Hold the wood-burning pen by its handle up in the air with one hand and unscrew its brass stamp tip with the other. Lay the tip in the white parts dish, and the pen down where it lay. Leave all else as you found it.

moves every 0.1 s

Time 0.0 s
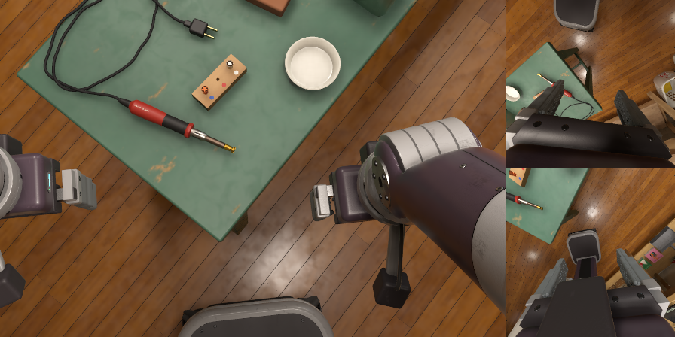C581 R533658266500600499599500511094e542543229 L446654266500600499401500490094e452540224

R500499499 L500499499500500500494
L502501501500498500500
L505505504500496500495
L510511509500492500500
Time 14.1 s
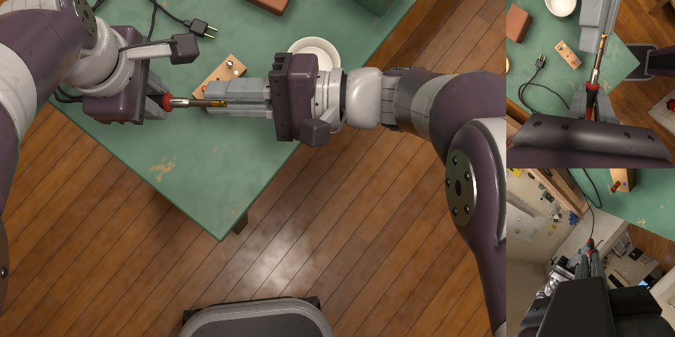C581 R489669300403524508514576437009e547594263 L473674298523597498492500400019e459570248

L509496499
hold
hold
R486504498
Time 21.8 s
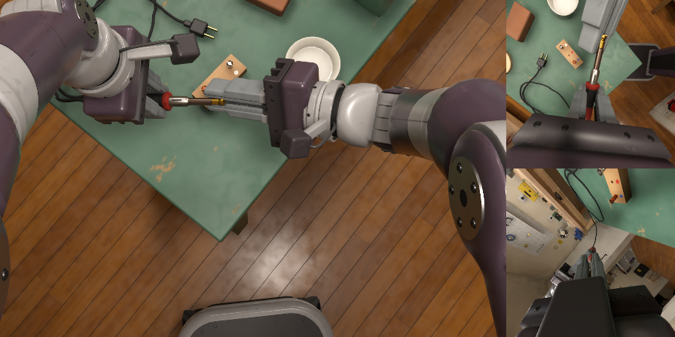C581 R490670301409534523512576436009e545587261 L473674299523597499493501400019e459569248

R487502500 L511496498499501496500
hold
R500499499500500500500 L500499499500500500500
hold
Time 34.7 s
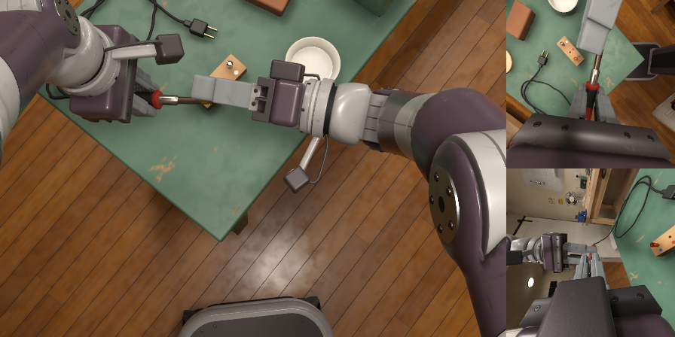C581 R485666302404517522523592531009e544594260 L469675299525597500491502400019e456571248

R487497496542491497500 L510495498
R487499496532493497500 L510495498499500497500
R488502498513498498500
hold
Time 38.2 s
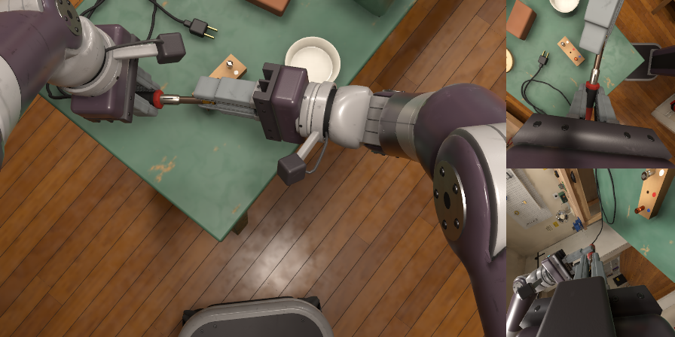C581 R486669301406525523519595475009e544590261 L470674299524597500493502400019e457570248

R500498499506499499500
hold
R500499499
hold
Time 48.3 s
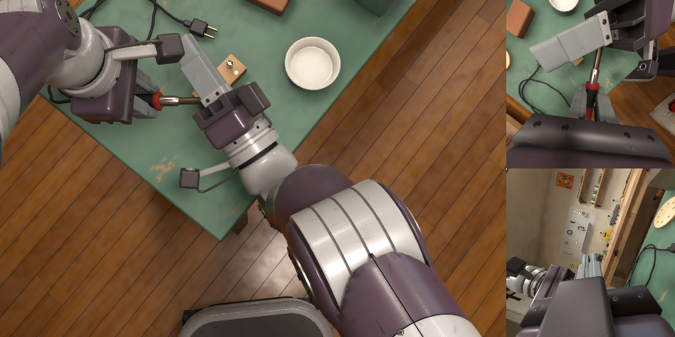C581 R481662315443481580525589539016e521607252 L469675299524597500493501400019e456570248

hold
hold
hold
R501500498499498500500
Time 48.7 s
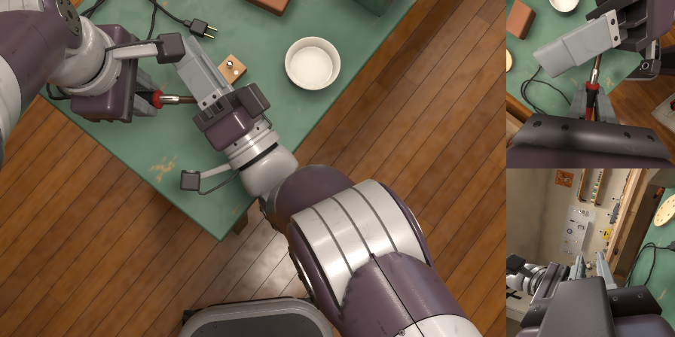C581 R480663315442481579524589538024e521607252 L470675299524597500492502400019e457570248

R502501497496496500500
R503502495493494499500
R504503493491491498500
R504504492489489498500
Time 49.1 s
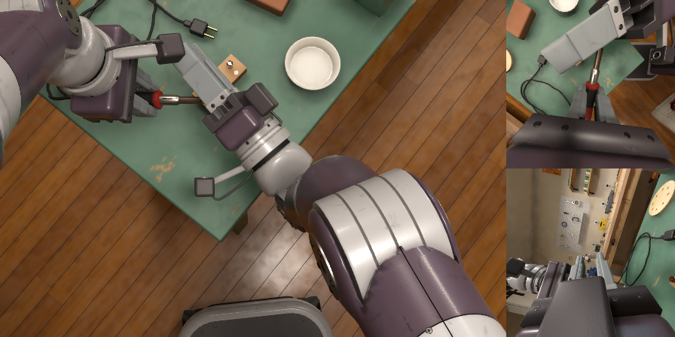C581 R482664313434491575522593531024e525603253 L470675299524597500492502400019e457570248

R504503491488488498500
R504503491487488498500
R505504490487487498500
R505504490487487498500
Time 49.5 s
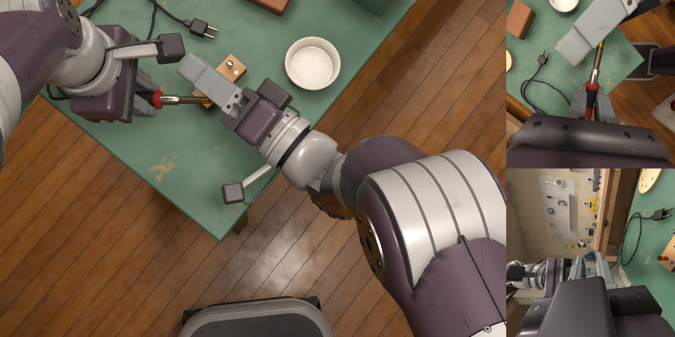C581 R483666309422506562520597516024e532597256 L470675299524597500492502400019e457570248

R505504490487488498500
R504504490488488497500
R504502491490489498500
R504501493492492499500
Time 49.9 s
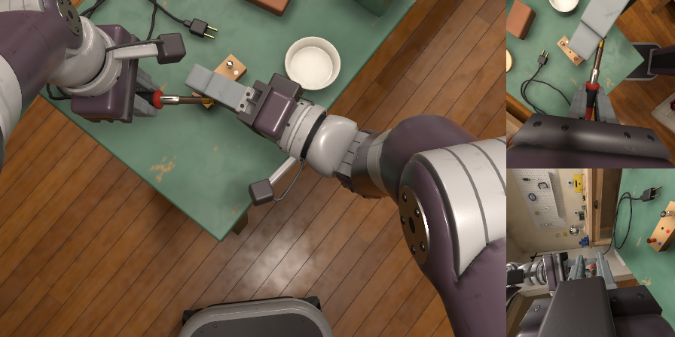C581 R485668305413518547522598503024e539592258 L470675299524597500492502400019e457570248

R502501495495495499500
R501500497497497499500
hold
R500499499
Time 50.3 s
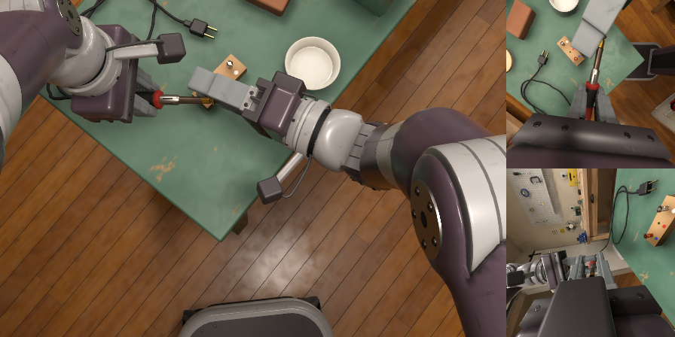C581 R486668304412520543522597500024e540591258 L470675299524597500492502400019e457570248

hold
hold
R500498497500497500500
R501498495499493500500
R503498493498489500500
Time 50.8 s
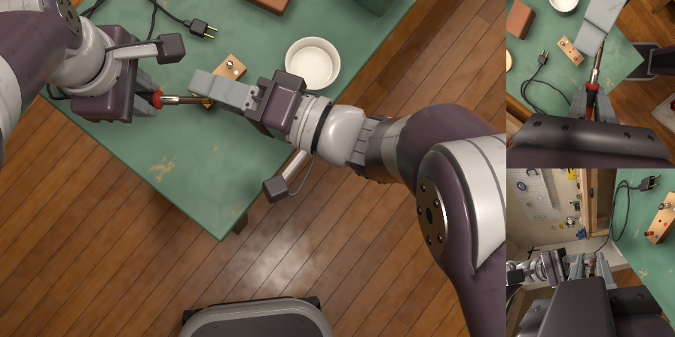C581 R486668303409521537522597501024e541591259 L470675299524597500492502400019e457570248

R504498491497486500500
R504499490496485500500
R503499490496485500500
R503498492497488500500
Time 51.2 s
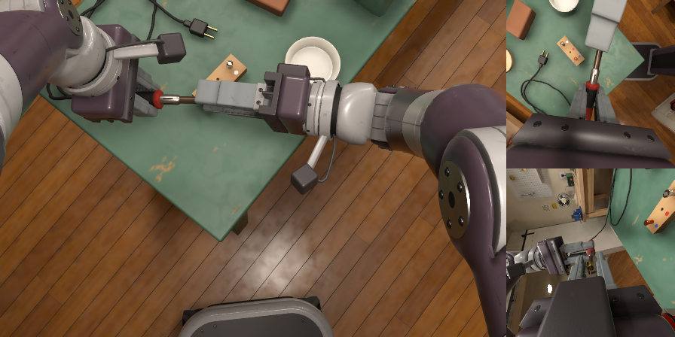C581 R487668300404522515522598500024e546593261 L470675299524597500492502400019e457570248

R502498494496492500500
R501499496481499502500
R501498498465506504500
R500499498457510504500
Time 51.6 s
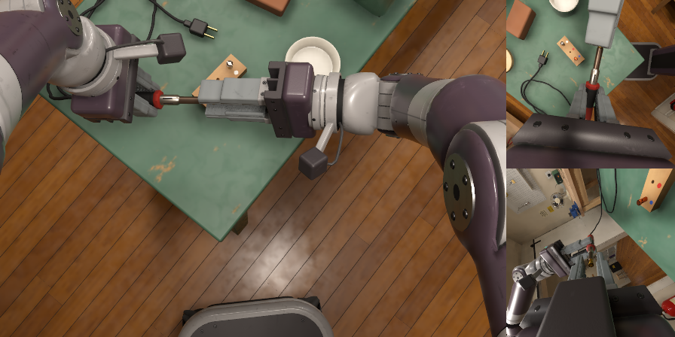C581 R488668299403522509518592465024e547593262 L470675299524597500492502400019e457570248

R500499498456510504500
R500499499456510504500
R500499499459510504500
R500499499474506503500
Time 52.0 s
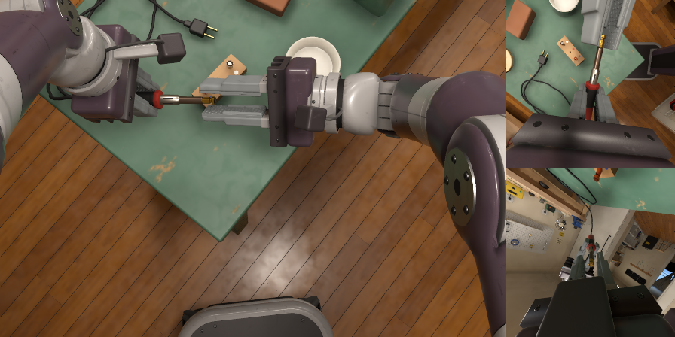C581 R488668299403523509505555417024e547592263 L470675299524597500492502400019e457570248

hold
hold
hold
R500498498500500500496
R501497497500500500476
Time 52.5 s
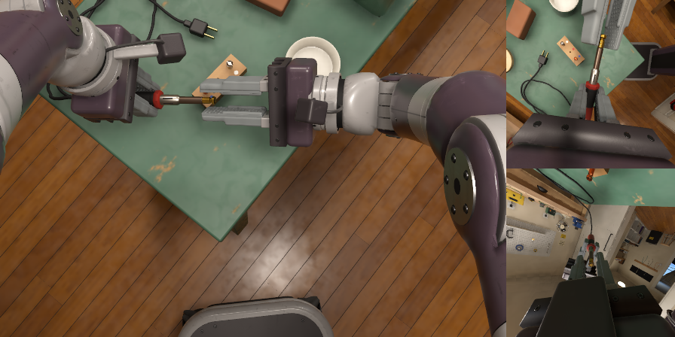C581 R488668299403523509504552415023e547592263 L470675299524597500492502400019e457570248

hold
hold
hold
R501499498504499500500
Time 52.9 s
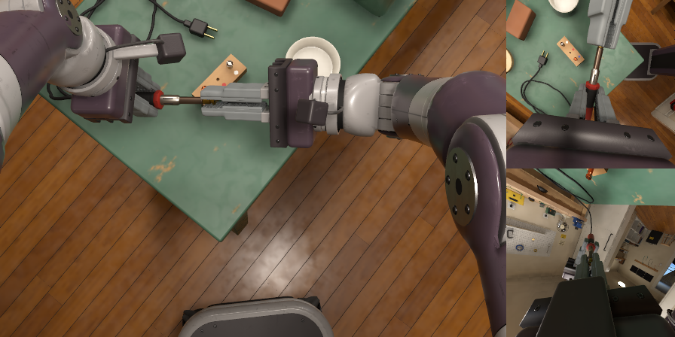C581 R488667298403523509504553415009e547592263 L470674299524597500492502400019e457570248

R501499498523495498500
R501499498543490496500
R501498499552488495500
R501498499554488494500
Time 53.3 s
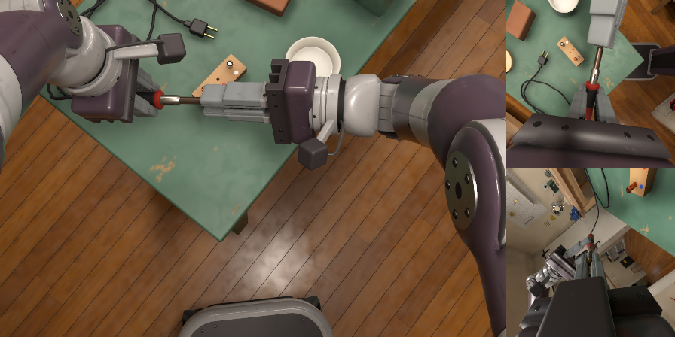C581 R488667298403522509517591463009e547593262 L470674299525597500492502400019e457570248

R500499498555488494500
R500499498555487495500 L499499499
R501499499554487494500
R501498499554488494500
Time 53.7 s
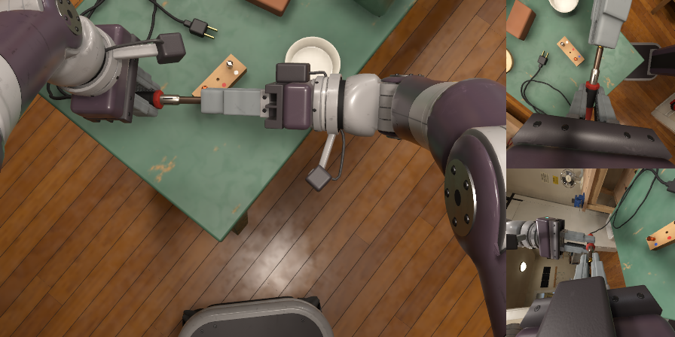C581 R488667298403522509524586544009e547593261 L470674299524597500492502400019e457570248

R501499498554488494500
R500499498554488495500
R500499498554487495500
R501499498555487494500
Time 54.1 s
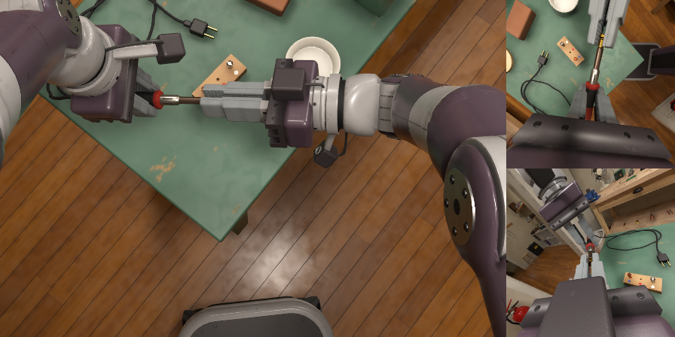C581 R488667298403522509514524596009e547594260 L470674299524597500492502400019e457570248

R501499498554488494500
R501499499554488495500
R500499499554488495500
R500499498554488494500
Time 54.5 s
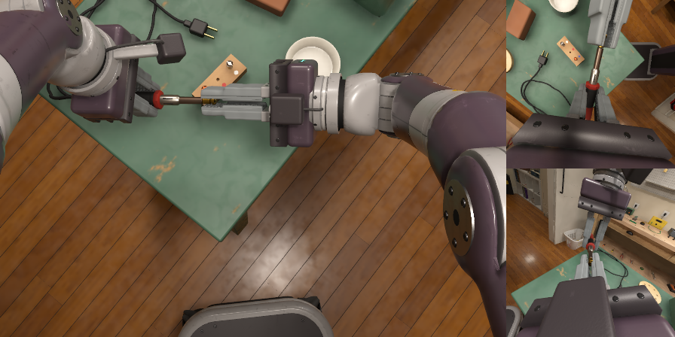C581 R488667298403522509495446584009e547595258 L470675299524597500492502400019e457570248

R501498498555488494500
R501499498554488495500
R500499499554487495500
R500499499554487495500
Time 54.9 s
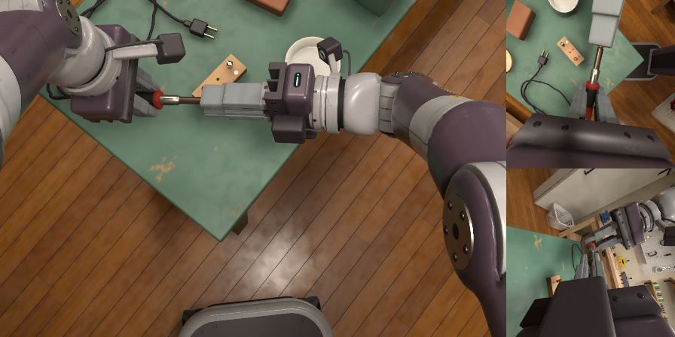C581 R488667298403523508479404517009e547596256 L470674299524597500492502400019e457570248

R501499499554488495500
R501499498554488495500e501506491 Le500501501
R500499498555488494500
R500499498555488494500
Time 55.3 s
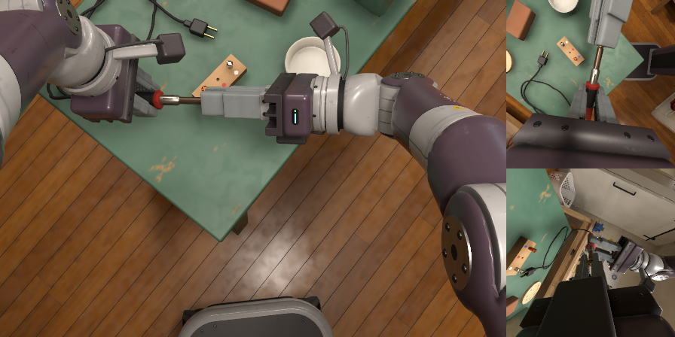C581 R488667298403523509476425438009e547598252 L470674299524597500492502400019e457570248

R500499499554488495500
R501499499554487495500
R501499499554487495500
R501498498552488495500
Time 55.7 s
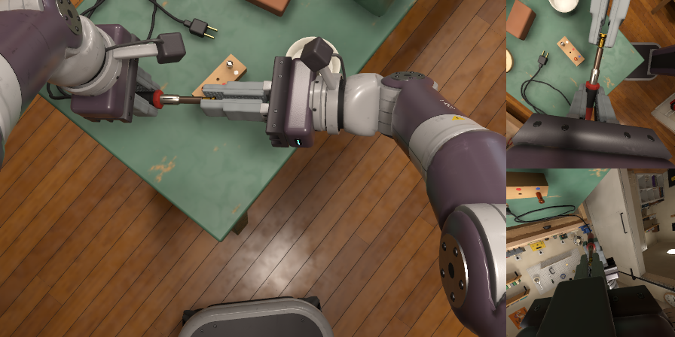C581 R488667298403523509489496401009e548601249 L470675299524597500492502400019e457570248

R502498498539491496500
R503498498525494497500
R503498498512497499500
hold
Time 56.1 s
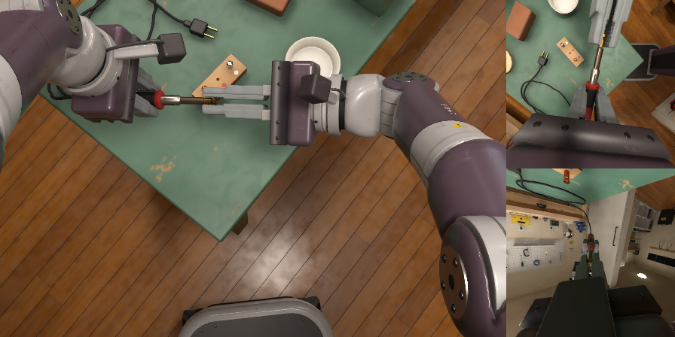C581 R488667298403523509497528404009e548602247 L470674299525597500492502400019e457570248

hold
R503499499500500500511
hold
R502498498
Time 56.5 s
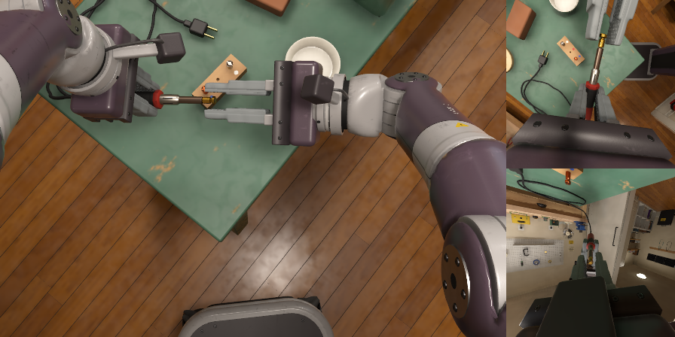C581 R489667298403523509497528404020e548602247 L470675299524597500492502400019e457570248

hold
R499499499498500500500
R498500499492502501500
R497500499482504502500
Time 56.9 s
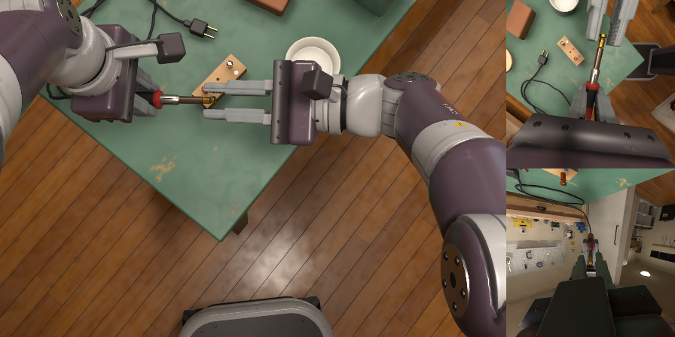C581 R489667298403523509495520402020e548602247 L470675299524597500492502400019e457570248

R498499499467508503500
R499499499454511504500
R500499499448512505500
R500499499446512506500
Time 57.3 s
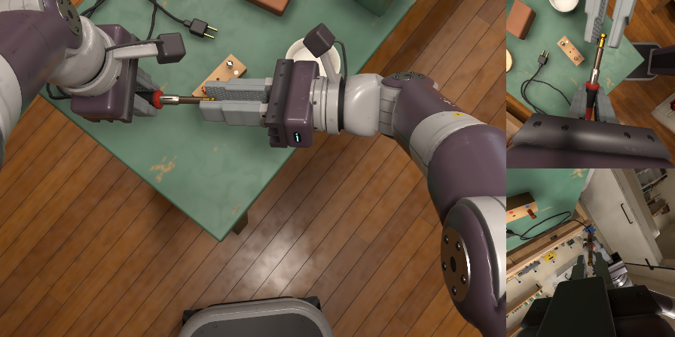C581 R488667298403523509481453414020e548600250 L470674299524597500492502400019e457570248

R501499499446512506500
R501499499446512505500
R500499498446512505500
R499499498446513505500
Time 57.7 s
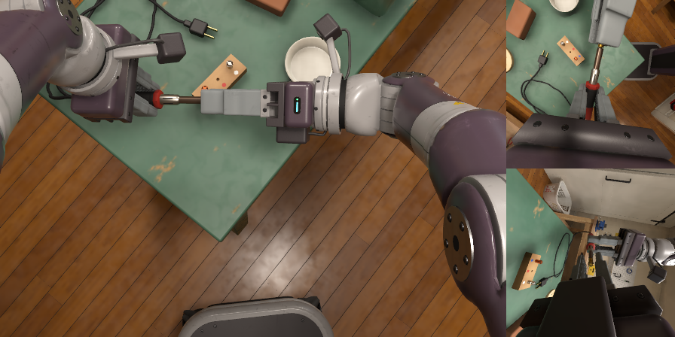C581 R488667298403522509476405480020e548598254 L470675299524597500492502400019e457570248

R500499499446513505500
R500499499446512505500
R500499499446512505500
R500499499446512505500
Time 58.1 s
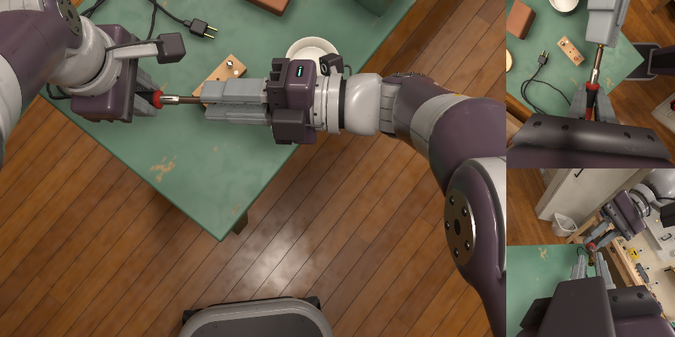C581 R488667298403523509487420559020e547596256 L470675299524597500492502400019e457570248

R500499498446512505500
R500498498447512505500
R500499499447512505500
R500499499446512506500
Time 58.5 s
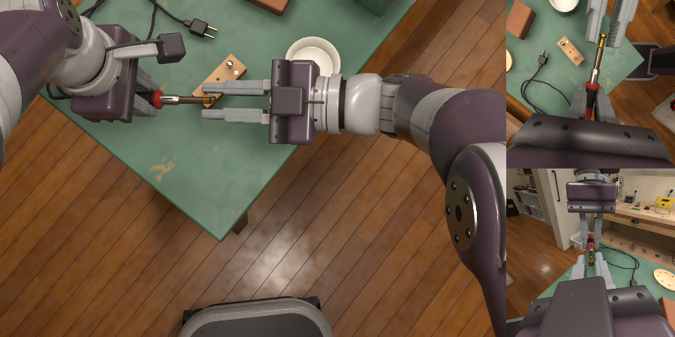C581 R488667298403522509506488599020e547594259 L470674299524597500492502400019e457570248

R500499499446513506500
R500499499446512505500
R500499499446512505500
R500499499446512505500
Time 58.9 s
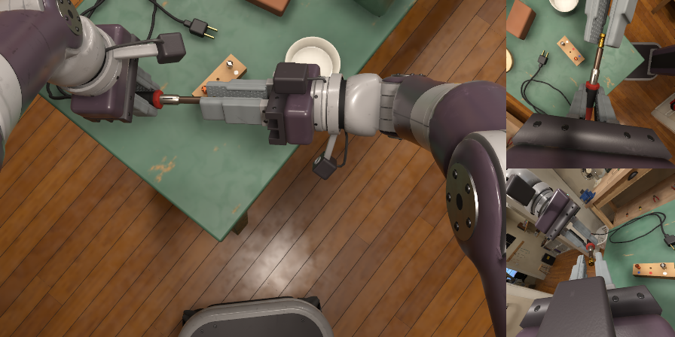C581 R488667298403522509522564574020e547593260 L470675299524597500492502400019e457570248

R500499498446512506500
R500499498446512506500
R500499499446512505500
R500499499446512505500
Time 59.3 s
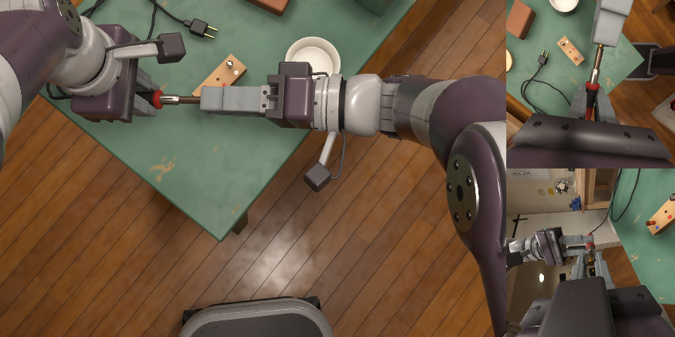C581 R488667298403523509523597500020e547593262 L470675299524597500492502400019e457570248

R500499499446513506500
R500499499446513506500
R500499499446512505500
R500499499450511505500
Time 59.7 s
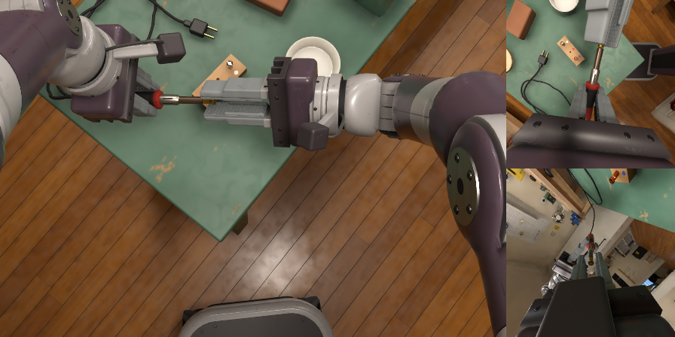C581 R488667298403523509509567427020e547592263 L470674299524597500492502400019e457570248

R500499498469507503500
R500499499489503501500
R500499499
R500499499500500500480
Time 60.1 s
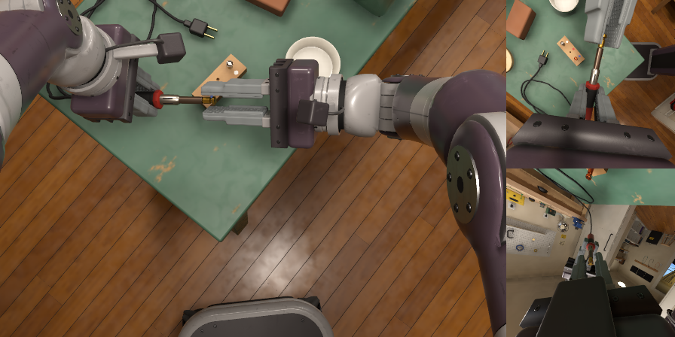C581 R488667298403523509504552415020e547592263 L470675299524597500492502400019e457570248

hold
hold
hold
R500499498504499500500
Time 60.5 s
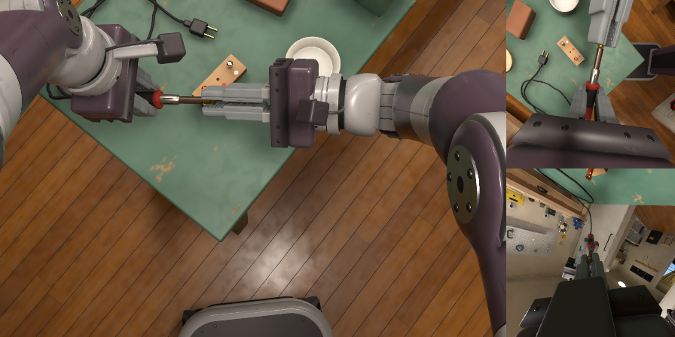C581 R488667298403523509504553415009e547592263 L470675299524597500492502400019e457570248

R500499498523495498500
R500499499543490496500
R500499499552488495500
R500499499554488495500
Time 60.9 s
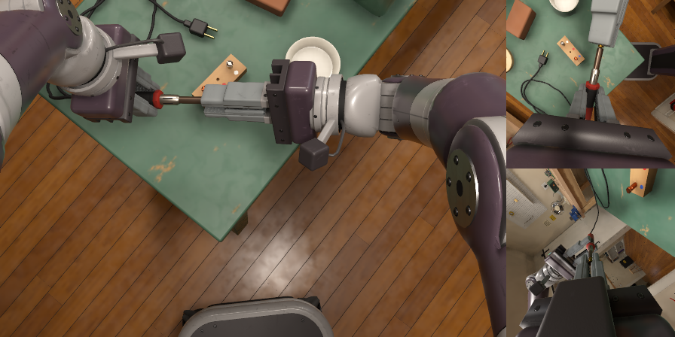C581 R488667298403522509517592464009e547592263 L470675299524597500492502400019e457570248

R500499499554488494500
R500499499554488494500
R500499498554488494500
R500499498554488494500
